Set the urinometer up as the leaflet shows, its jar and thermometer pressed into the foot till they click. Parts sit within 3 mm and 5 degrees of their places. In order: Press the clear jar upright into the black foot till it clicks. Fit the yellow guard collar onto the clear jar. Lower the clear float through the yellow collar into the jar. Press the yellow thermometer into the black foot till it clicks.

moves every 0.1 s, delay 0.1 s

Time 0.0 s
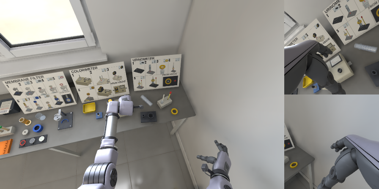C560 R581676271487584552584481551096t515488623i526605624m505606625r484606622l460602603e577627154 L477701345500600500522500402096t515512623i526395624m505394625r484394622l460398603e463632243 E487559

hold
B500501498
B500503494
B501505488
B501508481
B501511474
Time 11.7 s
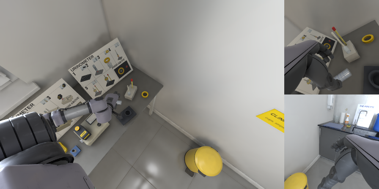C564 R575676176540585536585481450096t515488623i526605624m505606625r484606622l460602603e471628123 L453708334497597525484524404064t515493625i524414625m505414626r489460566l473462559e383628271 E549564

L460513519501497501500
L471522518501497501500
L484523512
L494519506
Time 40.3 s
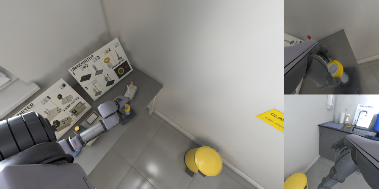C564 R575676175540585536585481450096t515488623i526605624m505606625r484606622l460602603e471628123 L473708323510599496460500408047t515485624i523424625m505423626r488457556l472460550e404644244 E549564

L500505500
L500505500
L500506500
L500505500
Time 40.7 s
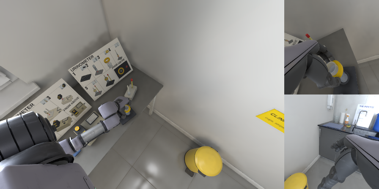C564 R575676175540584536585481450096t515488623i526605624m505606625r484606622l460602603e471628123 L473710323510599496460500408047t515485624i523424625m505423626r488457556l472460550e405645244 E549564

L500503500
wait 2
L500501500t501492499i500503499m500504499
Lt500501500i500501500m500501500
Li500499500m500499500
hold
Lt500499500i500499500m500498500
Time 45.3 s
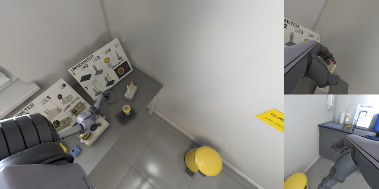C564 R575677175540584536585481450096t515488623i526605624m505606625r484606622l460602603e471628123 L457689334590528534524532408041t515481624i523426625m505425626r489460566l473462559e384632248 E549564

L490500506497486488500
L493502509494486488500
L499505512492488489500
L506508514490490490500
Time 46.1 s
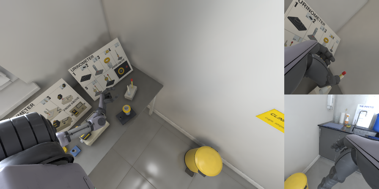C564 R575677175540584536585481450096t515488623i526605624m505606625r484606622l460602603e471628123 L457693344580510559559502419041t515481624i523426625m505425626r489460566l473462559e392638250 E549564

L508504506
hold
L500500500
hold
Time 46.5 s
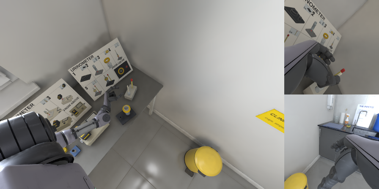C564 R575677175540584536585481450096t515488623i526605624m505606625r484606622l460602603e471628123 L462695348580510559559500420041t515481624i523426625m505425626r489460566l473462559e397641252 E549564

L501501501t500498500i500502500m500502500
L508504507t500495500i500505500m500506500
L516507515t500495500
L521509520t500495500i500505500m500506500
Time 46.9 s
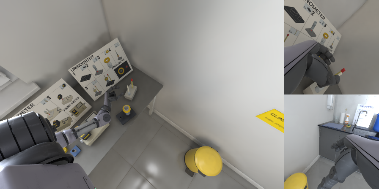C564 R575677175540585536585481450096t515488623i526605624m505606625r484606622l460602603e471628123 L462695349580511559559500420037t515479624i523428625m505427626r489460566l473462559e398642253 E549564

L520510519t500496500i500505500m500506500
L517509515t500496500i500505500m500506500
L515507511t500496500i500505500m500506500
L509504507t500495500i500505500m500506500
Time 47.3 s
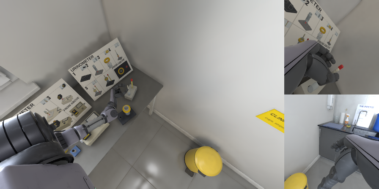C564 R575677175540584536585481450096t515488623i526605624m505606625r484606622l460602603e471628123 L471699356580510559559500419024t515474625i522434625m505435626r489460566l473462559e408647257 E549564

Lt500495500i499505500m500506500
Lt500495500i499505500m500506500
Lt500495500i499506500m500506500
Lt500495500i499506500m500506500
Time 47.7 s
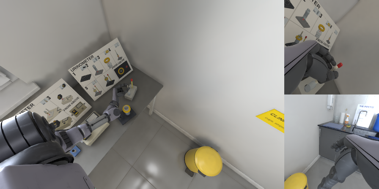C564 R575677175540585536585481450096t515488623i526605624m505606625r484606622l460602603e471628123 L473700358580510559559500420012t515468625i522440626m505442626r489460566l473462559e411648259 E549564

Lt500495500i499506500m500505500
Lt500498500i500503500m500502499
Lt500493497i500502498m500504497
Lt501488496i500504498m500506496r500500497l500500498
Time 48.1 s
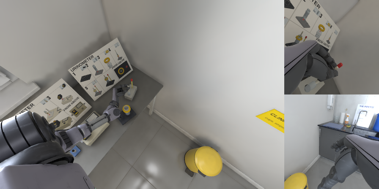C564 R575677175540584536585481450096t515488623i526605624m505606625r484606622l460602603e471628123 L473700358580510559559500420005t515466625i521446626m505446627r489460566l473462559e411648259 E549564

Lt501485495i500505497m500507496
Lt501487496r500500497l500500497
Li500506498m500508497r500500497
Ll500500498
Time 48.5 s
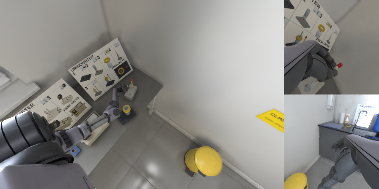C564 R575677175540584536585481450096t515488623i526605624m505606625r484606622l460602603e471628123 L473700358580511559559500420003t515464624i521446625m505446626r489460563l473462557e411648259 E549564

Lr500500497l500500498
hold
Lt502486496r500499497l500499498
L500498500
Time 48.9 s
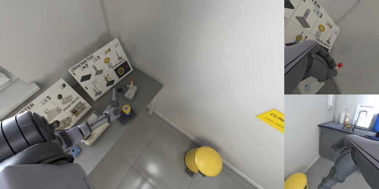C564 R575677175540584536585481450096t515488623i526605624m505606625r484606622l460602603e471628123 L473700358580511559559500420003t515465624i521446625m505446626r489460559l473462554e411648259 E549564

L500489500
L500478500m500508496r500499498l500499498
L500471501
L500469498
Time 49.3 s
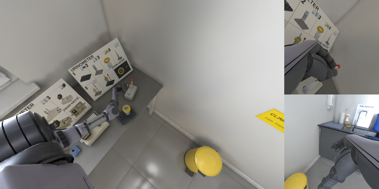C564 R575677175540585536585481450096t515488623i526605624m505606625r484606622l460602603e471628123 L473696358580511559560500420003t515464625i521446625m505446626r488458557l473461553e407646259 E549564

L499467488500503502500
L497468477501506503500
L495469470501508502500
L496470468501508501500
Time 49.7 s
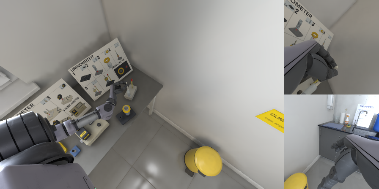C564 R575677175540584536585481450096t515488623i526605624m505606625r484606622l460602603e471628123 L472683353582513556557502418003t515464625i521446625m505447626r488458556l472460551e394639260 E549564

L498469468501508500500
L499469469501508500500
L499470468501508500500
L499472466501508500500
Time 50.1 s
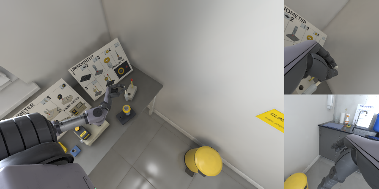C564 R575677175540585536585481450096t515488623i526605624m505606625r484606622l460602603e471628123 L471670339587513547547503412003t515464625i521446625m505447626r488458556l472460551e380628258 E549564

L499480466500507499500
L499488468500506499500
L500501480500504500500
L500511493500502500500
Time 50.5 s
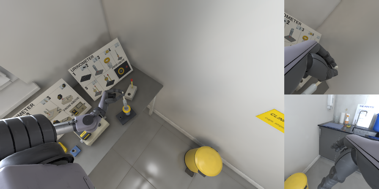C564 R575677175540584536585481450096t515488623i526605624m505606625r484606622l460602603e471628123 L471661325591513538538503408003t516464625i521446625m505447626r488458556l472460551e372619254 E549564

L501509500
L500504500
hold
hold
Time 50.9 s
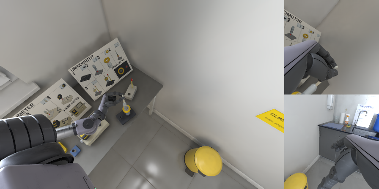C564 R575677175540584536585481450096t515488623i526605624m505606625r484606622l460602603e471628123 L471664323592513537537503407003t516464625i521446625m505447626r488458556l472460551e374621249 E549564

hold
L500501502
L500501504
L501502505
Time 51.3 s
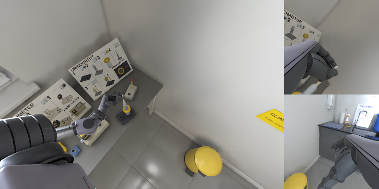C564 R575677175540585536585481450096t515488623i526605624m505606625r484606622l460602603e471628123 L471664323592513537537503407003t516464625i521446625m505447626r488458556l472460551e374621249 E549564

L501503505
L500505503
L500505502
L500505501
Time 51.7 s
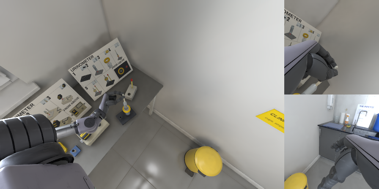C564 R575677175540584536585481450096t515488623i526605624m505606625r484606622l460602603e471628123 L471666325592513537537503407003t516464625i521446625m505447626r488458556l472460551e374622250 E549564

L500505501
L500505501
L500504500
L500503500
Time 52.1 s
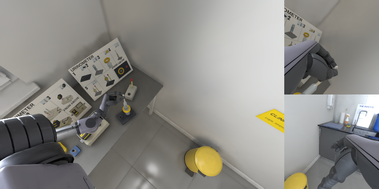C564 R575677175540584536585481450096t515488623i526605624m505606625r484606622l460602603e471628123 L471668325592513537537503407003t516464625i521446625m505447626r488458556l472460551e376624249 E549564

L500504500
L500505500
L500505500
hold
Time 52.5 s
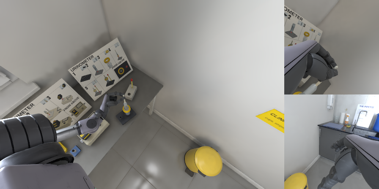C564 R575677175540584536585481450096t515488623i526605624m505606625r484606622l460602603e471628123 L472670325592513537537503407003t516464625i521446625m505447626r488458556l472460551e377625247 E549564

hold
hold
L498510496504500499500t500486495i500505498m500506496r500499500l500499499
L498521493506500499500
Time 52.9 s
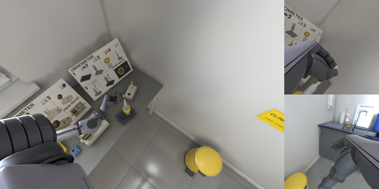C564 R575677176540584536585481450096t515488623i526605624m505606625r484606622l460602603e471628123 L471670325592513537537504407003t516464625i521446625m505447626r488458556l472460551e378626247 E549564

L500531491504500499500
L501532495502500500500
L501534496
L501533495
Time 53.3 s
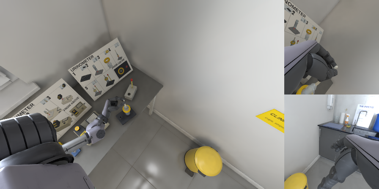C564 R575677176540584536585481450096t515488623i526605624m505606625r484606622l460602603e471628123 L471683323592510537536509407003t515464624i521445625m505446625r488457556l472459550e390635234 E549564

L501530495
L501525497
L501519499
L500512500
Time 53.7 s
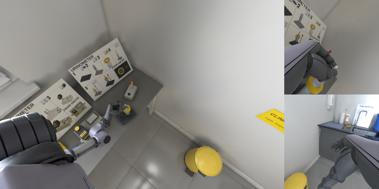C564 R575677175540584536585481450096t515488623i526605624m505606625r484606622l460602603e471628123 L472695321592510537536509407003t515464624i521445625m505446625r488457556l472459550e401641231 E549564

L499506504
L498502506
L498501505
hold
